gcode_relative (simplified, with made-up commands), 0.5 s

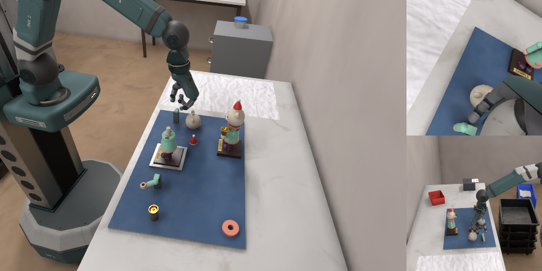R 523 57 81, -48 15 -86, 85 -18 -50, 14, tips 15 27 124, 15 67 125, 6 44 75. Camera 733 -616 554, -12 74 -66, 97 23 7

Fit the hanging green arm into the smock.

G91 G1 X0.8 Y0.5 Z-10.6 A0.2 B0.1 C0.2 S13.7
